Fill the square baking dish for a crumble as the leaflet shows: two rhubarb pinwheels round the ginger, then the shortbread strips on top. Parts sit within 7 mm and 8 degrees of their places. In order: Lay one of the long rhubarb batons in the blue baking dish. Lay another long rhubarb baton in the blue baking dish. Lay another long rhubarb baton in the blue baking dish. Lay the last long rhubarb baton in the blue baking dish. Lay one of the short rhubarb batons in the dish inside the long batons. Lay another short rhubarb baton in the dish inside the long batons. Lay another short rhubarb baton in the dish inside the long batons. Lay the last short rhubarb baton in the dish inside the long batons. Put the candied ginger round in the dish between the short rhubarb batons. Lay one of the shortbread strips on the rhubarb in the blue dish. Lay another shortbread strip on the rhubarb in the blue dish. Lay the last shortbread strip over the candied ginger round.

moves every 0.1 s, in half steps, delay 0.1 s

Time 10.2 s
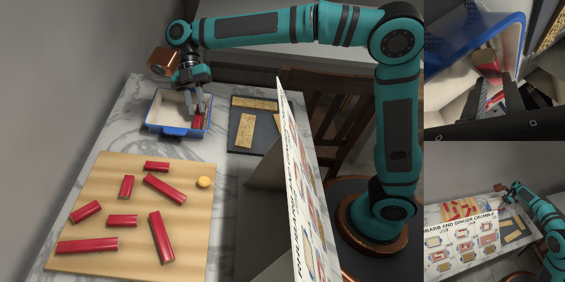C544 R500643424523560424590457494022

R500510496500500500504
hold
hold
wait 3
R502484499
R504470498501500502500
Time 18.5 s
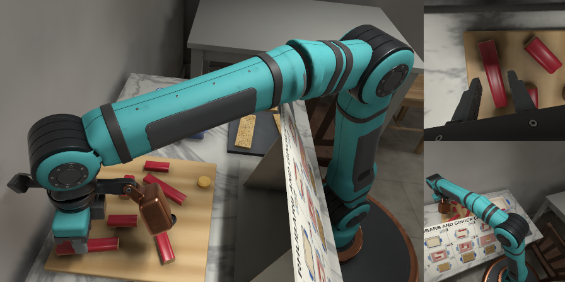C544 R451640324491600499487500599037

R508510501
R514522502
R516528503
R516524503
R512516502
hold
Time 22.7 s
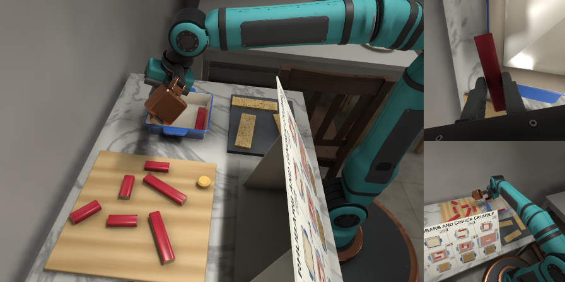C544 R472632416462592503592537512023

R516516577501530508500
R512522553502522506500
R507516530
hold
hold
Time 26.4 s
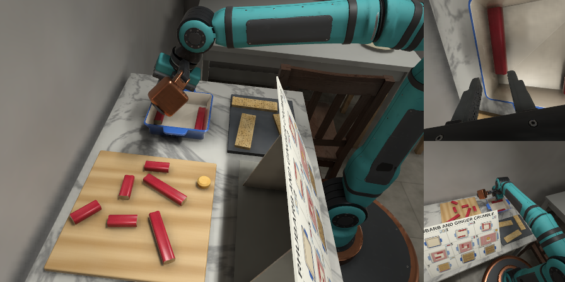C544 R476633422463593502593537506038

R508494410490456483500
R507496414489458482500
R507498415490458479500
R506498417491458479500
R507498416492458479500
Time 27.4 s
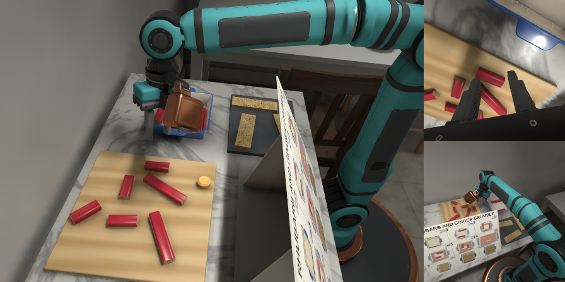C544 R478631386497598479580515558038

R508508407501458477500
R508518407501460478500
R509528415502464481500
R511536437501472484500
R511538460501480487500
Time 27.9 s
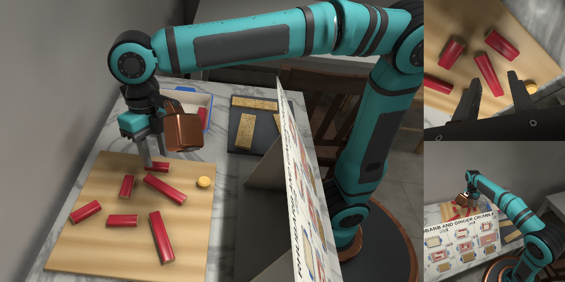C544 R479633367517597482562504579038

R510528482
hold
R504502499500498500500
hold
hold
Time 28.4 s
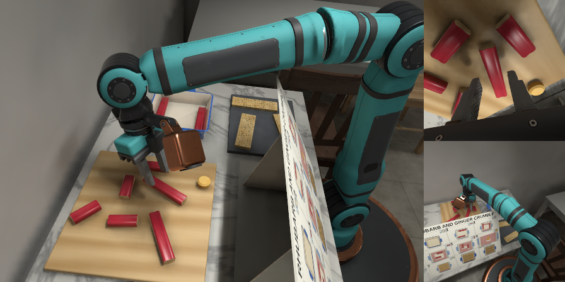C544 R481639362524596484555500584038

hold
hold
R501498504
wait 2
R503496503
hold
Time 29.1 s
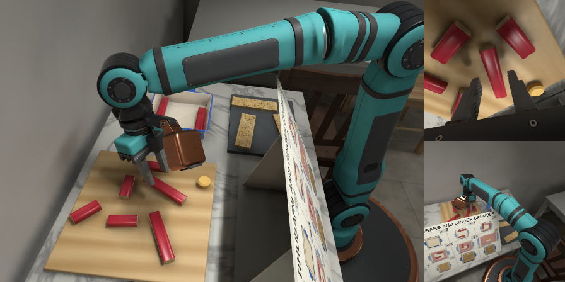C544 R481639362524596484554500584038

hold
R506506498
R510516494
R513524494
R513524494
R512522495
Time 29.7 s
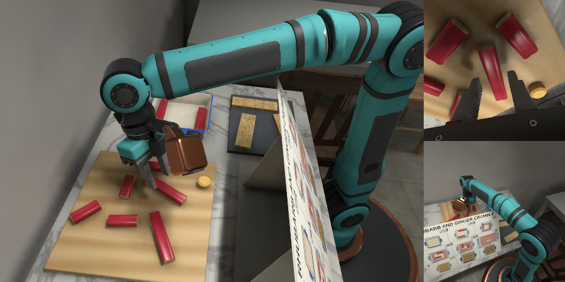C544 R482642361524596485554500584038

R510516496
R509510498
hold
R503500500
R501498501499500499480
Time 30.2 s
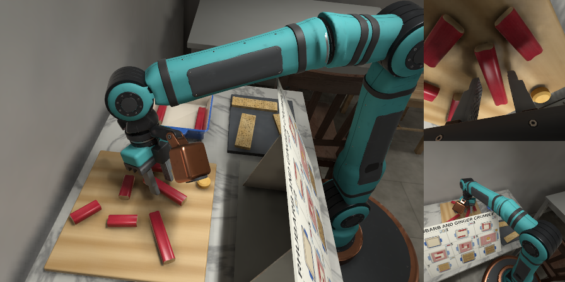C544 R483645360524596484554500584038

hold
hold
hold
R501494501500500500493
R501482501500500500504
R503466503500502500500
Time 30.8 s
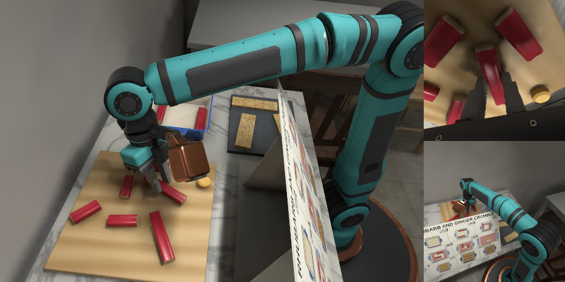C544 R483645360525596484554500584022

R504448507501506501500
R504438513501512501500
R503444521503524497500
R503458527504534496500
R502470533504542496500
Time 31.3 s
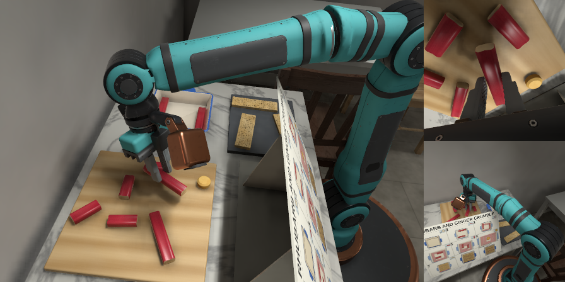C544 R483636362524596483559499580022

R505478534504546496500
R504484537504548495500
R505488535504546493500
R503492534506546494500
R501492534505546494500
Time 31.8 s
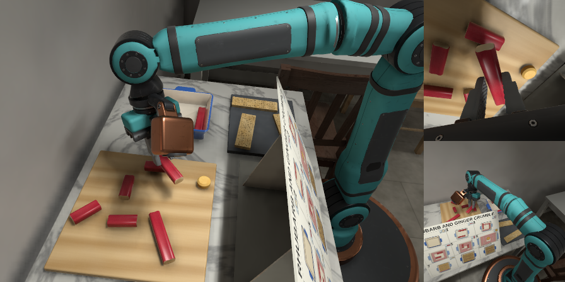C544 R484632369522595479582494557022

R501494533503546493500
R502494532502546494500
R502496532502546494500
R502496531503548494500
R502496531501548492500
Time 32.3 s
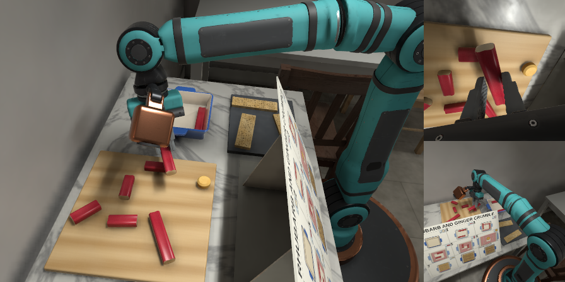C544 R484631376519595475596488527022

R502496530500548492500
R503498530500546492500
R501498532501546494500
R501498532499546494500
R501498533499546494500
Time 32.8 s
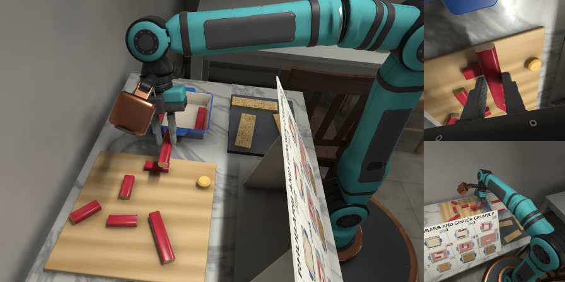C544 R484631382515594469598482492022

R503498532498546492500
R503498531497546493500
R501496532498548495500
R501496531497548495500
R501496532497546495500
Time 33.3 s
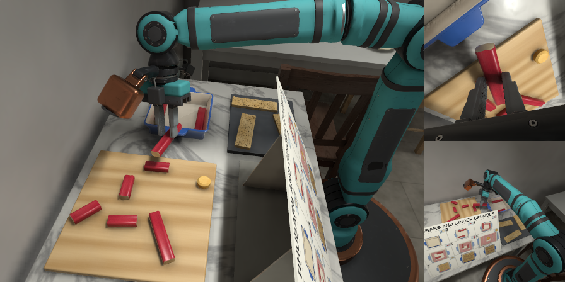C544 R483631388508593464589477461022

R504498532495546494500
R504498533495546494500
R505498534494548494500
R503498532496546496500
R503500535497546495500
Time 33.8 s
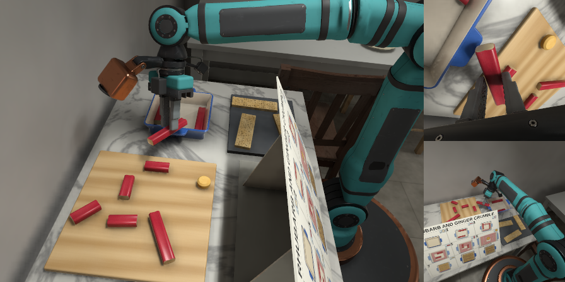C544 R484631395499591459569471434022

R502500536495546497500
R504498537493548496500
R504498536493548496500
R506500537493546497500
R504502539494546498500
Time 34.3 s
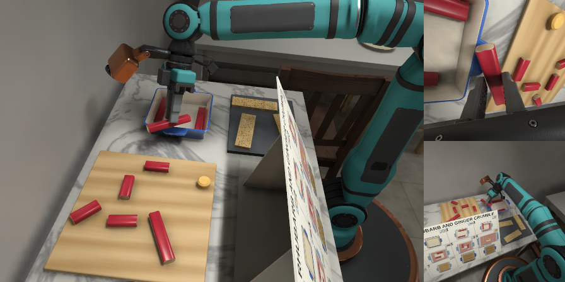C544 R484631403488590457542466416022

R506502541494546498500
R506504542494546499500
R507508541494546499500
R506516538494546500500
R506520532494542500500
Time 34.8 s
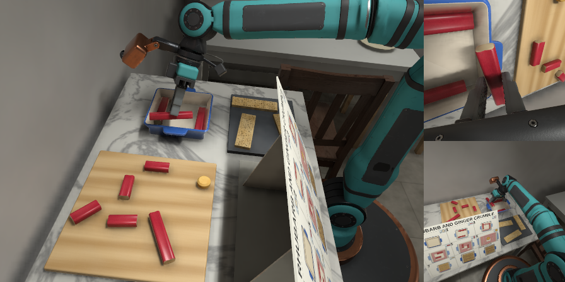C544 R485632411475588459511461409022

R504516522496530500500
hold
hold
hold
hold
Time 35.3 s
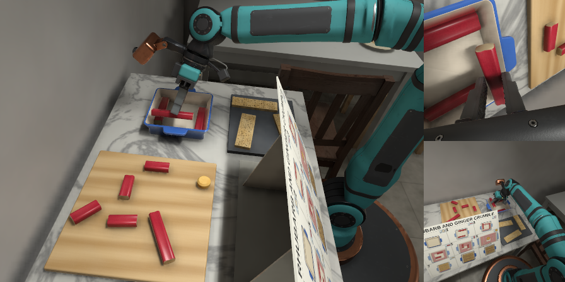C544 R485635416468587462493458410022

hold
hold
R503498497
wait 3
R502512500498502500500
R502526500
R502536500
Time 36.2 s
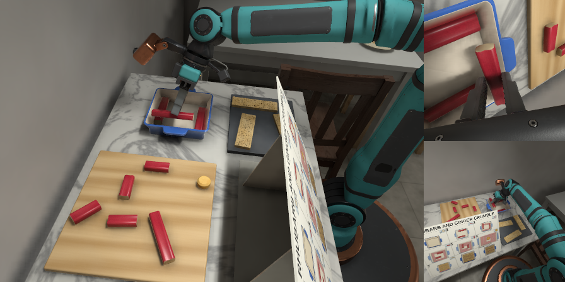C544 R485636415468587462493458410022

R500538500500502502500
R502534500
R502530500
R502522500
R502516500500500500510
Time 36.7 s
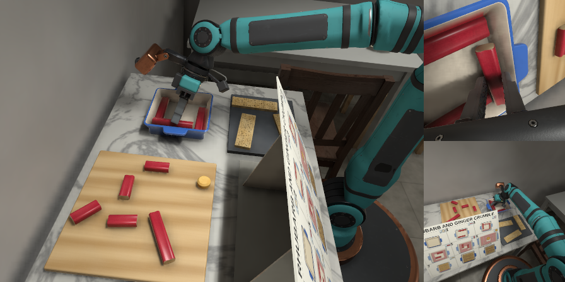C544 R485643415466586462492457410022

R502510500500500500504
hold
hold
hold
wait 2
R502482500
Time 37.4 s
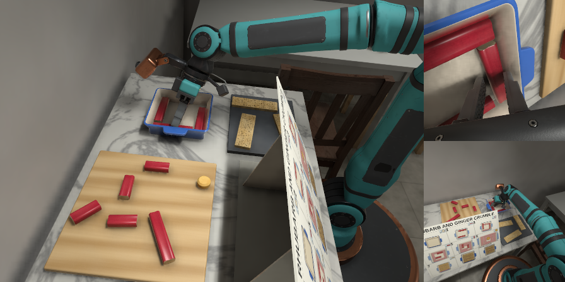C544 R485646415467586462492457410026

R501464498500498500500
R499442488502492500500
R499432476504482499500
R499436457506470499500
R499448441508462499511
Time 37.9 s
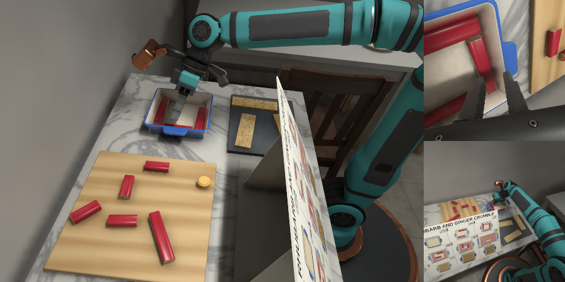C544 R485637413469587461498459409026

R498464432508456499500
R496476428510454499500
R496486428510452500500
R497490430510452500500
R500494434508452501500
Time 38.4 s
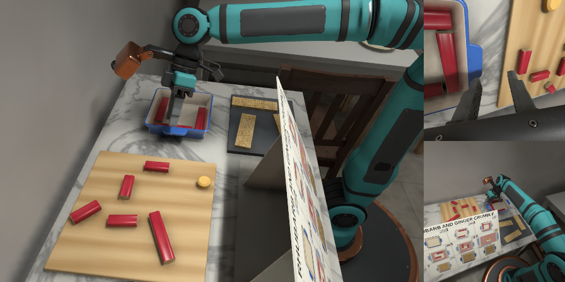C544 R484631399482590460527465410037

R500496435508452502500
R500498436507454504500
R500498437509454505500
R500498439507454503500
R499498439507452504500
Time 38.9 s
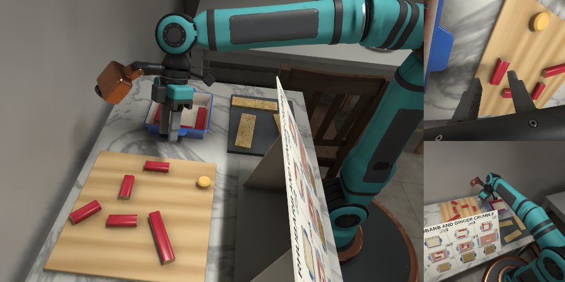C544 R484631386494593463556472422037

R501498440507452504500
R502498441507454507500
R501498442508454506500
R500496441507454507500
R501496441507454507500
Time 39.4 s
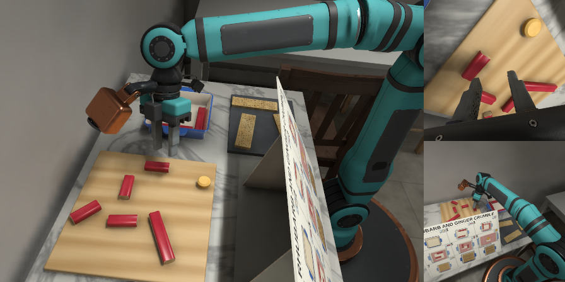C544 R483631373502595468581479445037

R503498443506454508500
R502498442504452509500
R501498441503452508500
R501498441502454508500
R502498440504454509500
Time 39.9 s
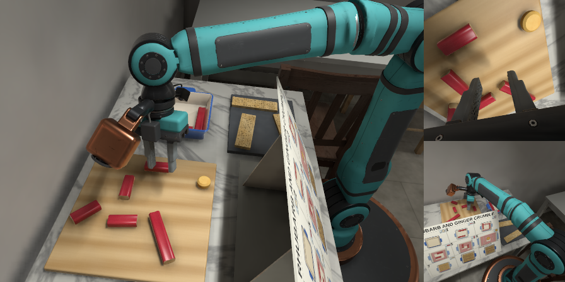C544 R483631361507596474596486475037

R504498439503454509500
R503500437503454510500
R503504436500454510500
R503510435499452510500
R503516434501452510500
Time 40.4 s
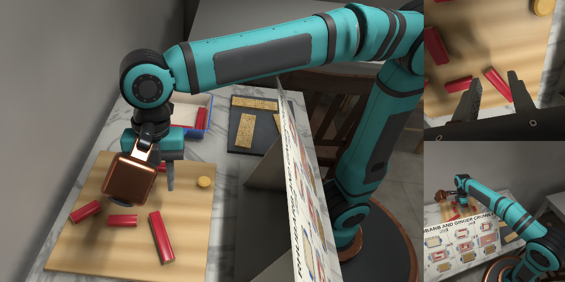C544 R483632347508597479599493508037

R504524434500454510500
R504532446499460508500
R505536464497468506500
R506528483497480504500
hold
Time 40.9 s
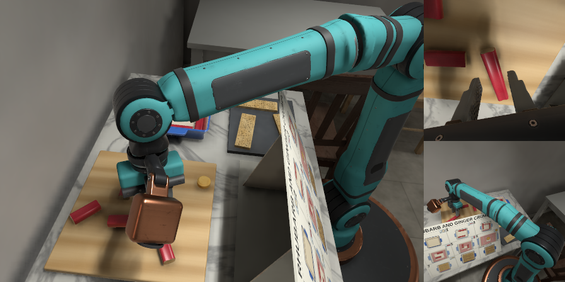C544 R484638336509598481593499537037

R504502499499498502500
hold
hold
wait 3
R501496504
hold
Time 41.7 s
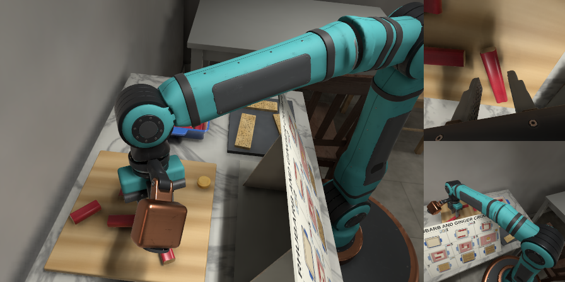C544 R484639335508598481592500539037

hold
hold
hold
R503508497
R506516493
R507524490
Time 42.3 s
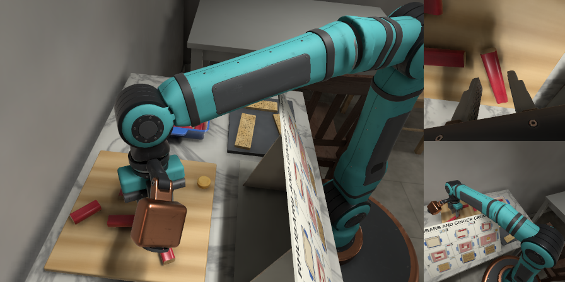C544 R484640335508598481592500539037

R507524490
R507520490
R506516493
R504508495
hold
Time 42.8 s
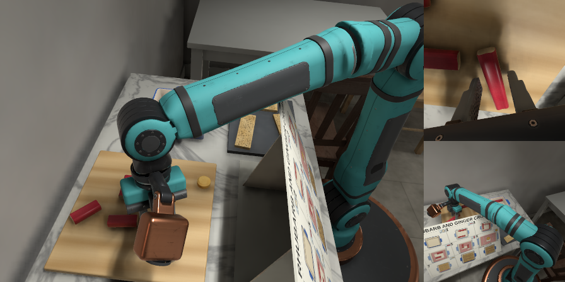C544 R485645333508598481592500539037

hold
R502498501500500500480
hold
hold
hold
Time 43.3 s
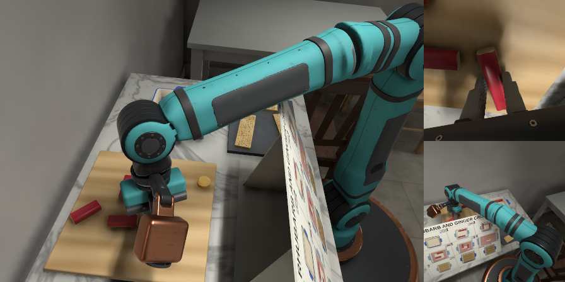C544 R485645333508598481592500539023

R503494503
R503480503500500500493
R503460503500502500504
R502436507499506502500
R503420518499512504500
R507416541498524506500
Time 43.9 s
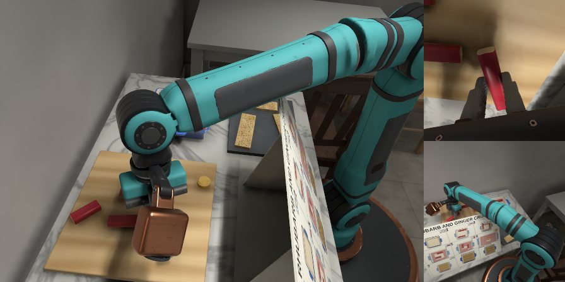C544 R485639333507598481593500537022

R509424567498536508500
R513444587498544510500
R512464597498546510500
R512482600499548510500
R511490596500548510500
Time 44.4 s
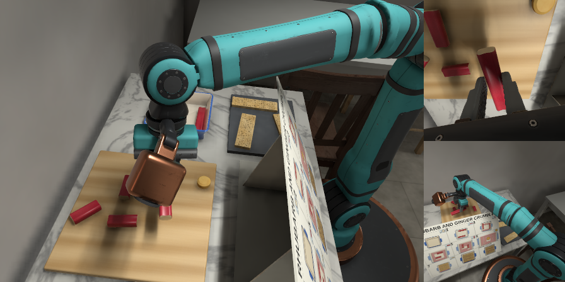C544 R487627348497598479599506511022

R514496593501548512500
R513496591501548512500
R513498589502548512500
R511498588505548511500
R510498585506548511500
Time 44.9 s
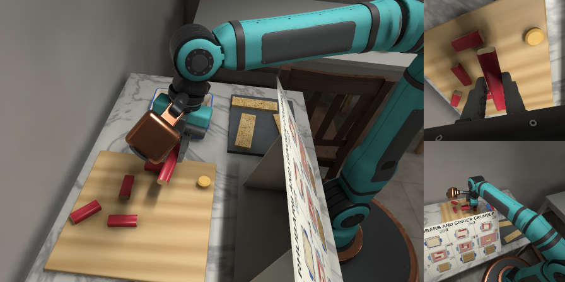C544 R489626367482597482596513476022

R510498585507548510500
R511498584505548511500
R511498584506548510500
R510498584507548510500
R512498584508548509500
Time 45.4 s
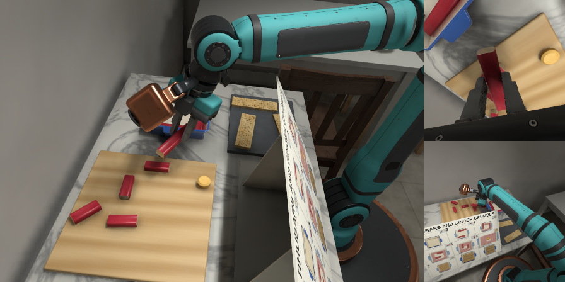C544 R491626385471596494581521445022

R511498584508548509500
R511496586509548508500
R512496586509548507500
R511498587511548505500
R512498588511548504500
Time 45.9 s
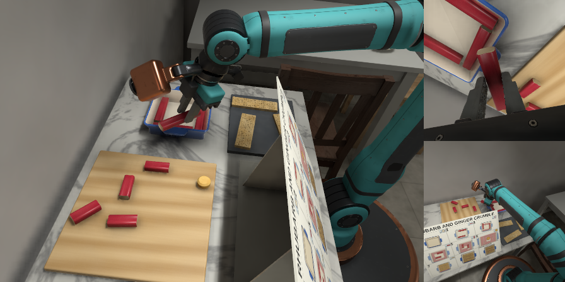C544 R493626403467594509556528422022

R512498590511548505500
R514498594511548505500
R515500597511548504500
R515502600512550503500
R513508602512548502500
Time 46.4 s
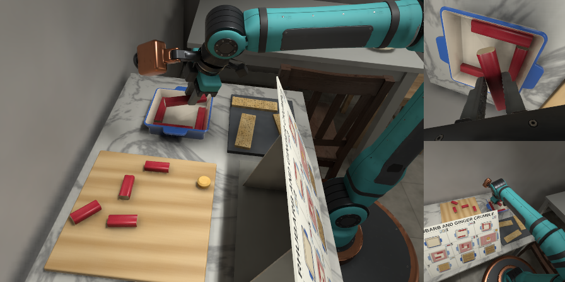C544 R495626422471592527526534410022

R509520599512546501500
R504534590512542500500
R499544566510534500500
R497546541508526499500
R497532519
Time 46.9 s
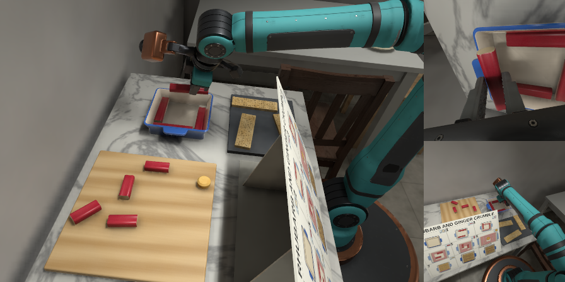C544 R496632440480589540497541409022

R497516507
hold
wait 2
R502498500500502500500
R502506500
R502520500
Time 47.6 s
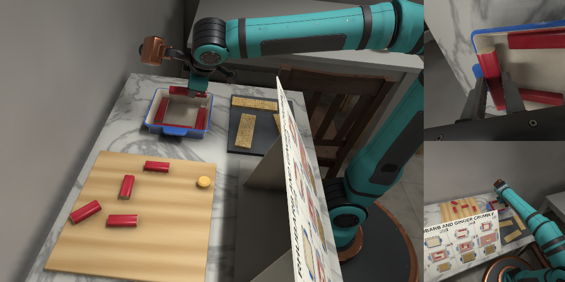C544 R495635441482589543493542410022

R502532500
R503538497
R503538497500500502500
R502532500
R502528500
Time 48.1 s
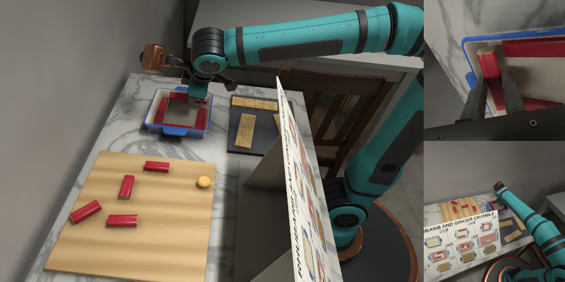C544 R495642441483589543493542410022

R502520500
R502514500500500500510
R502506500500500500504
hold
hold
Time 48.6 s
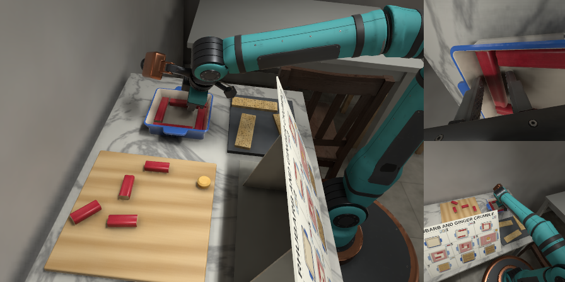C544 R495646441482589543492542410027

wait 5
R501498498
hold
hold
hold
R502484500
R501466498
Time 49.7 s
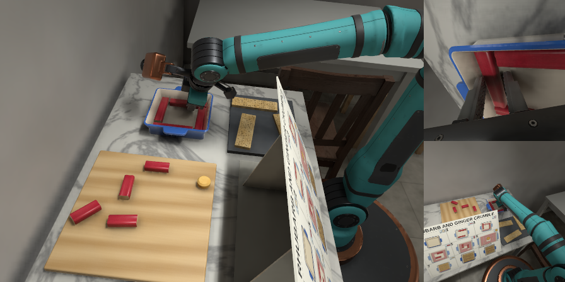C544 R495646441482589543492542410026

R498442490499494502500
R493430479497486505500
R484432459494474508500
R476444442492464512511
R472460430490458512500
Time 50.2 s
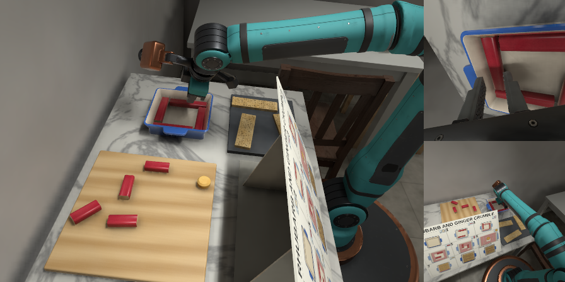C544 R494636438478589540498541409026

R472476428488456514500
R471486427487456514500
R471492428485456513500
R472494431484456510500
R473496434484456510500
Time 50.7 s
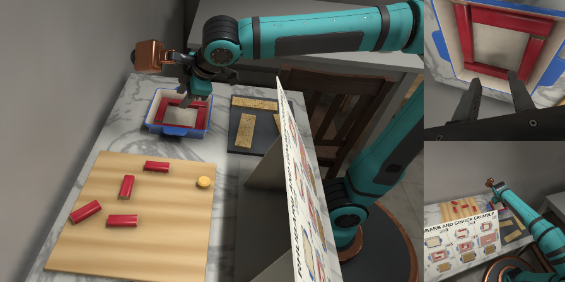C544 R488631423460588524523535409037

R474498434483456511500
R475498437483456510500
R476498437482456509500
R477498438482454506500
R477498438482454506500
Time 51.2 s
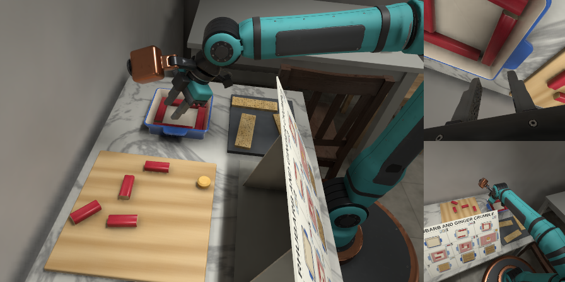C544 R482630410450587500548527417037

R476498438479456506500
R477498437479456505500
R476498437479456504500
R475498438479456503500
R474496437478456501500
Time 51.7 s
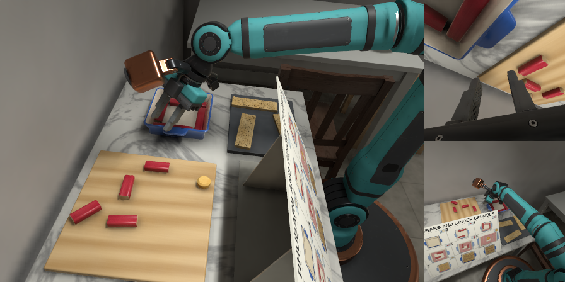C544 R477630396452583473572520433037

R475498436479456499500
R475498435480456498500
R474498433480456497500
R472500432479456497500
R470502428479456496500
